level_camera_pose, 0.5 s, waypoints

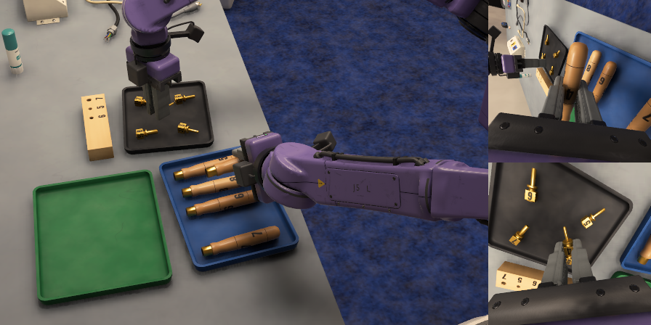R -167 923 1172, 1 100 -2, 69 -2 -72, 13. L -8 862 959, -34 56 76, 23 83 -51, 21. Camera 976, -1 67 74, 100 1 0
R458731543501600498569498428013 L498716490466556576523583449021

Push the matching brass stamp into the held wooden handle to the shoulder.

R465717490510598481546478414000 L498715489466556576523583449000
